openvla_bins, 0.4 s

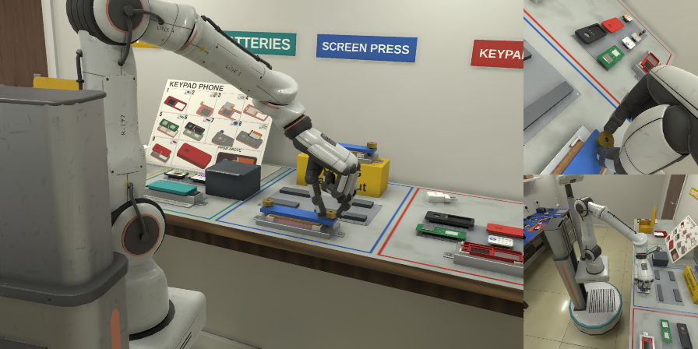R 157 79 1159, -2 96 29, 98 9 -20, 8, tips 18 47 176, 22 88 178, 9 63 89, -15 61 80, -31 59 73. Base. Camera 463, 2 -96 -29

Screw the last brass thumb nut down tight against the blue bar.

128 128 128 125 173 142 0 129 128 128 128 129 128 128 128 128 128 128 128 128 128 128 128 128 128
